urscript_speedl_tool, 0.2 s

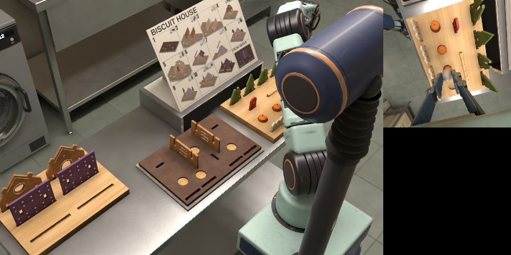R 362 1077 1344, 0 100 2, -71 -1 71, 27. Base. Camera 1196, 0 70 71, 100 0 0

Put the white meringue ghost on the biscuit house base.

speedl(in_tool([0.234, -0.013, -0.050, 0.00, 0.00, 0.00]), a=5)
rq_move(209)
set_base([0.000, 0.000, 0.00])
